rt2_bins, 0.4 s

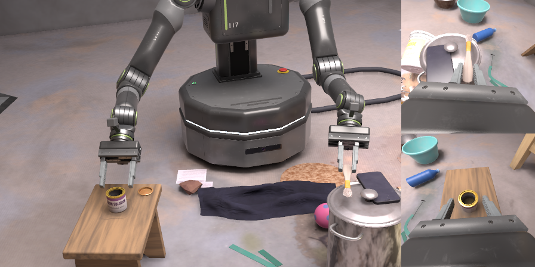R 684 -542 308, 79 -23 -56, -28 -96 1, 68. L 779 85 301, 76 -35 -54, -41 -91 1, 25. Camera 2053 -523 1121, -88 14 -45, 19 98 -7

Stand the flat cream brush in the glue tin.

0 117 161 162 111 126 151 97 110 116 172 104 163 134 255
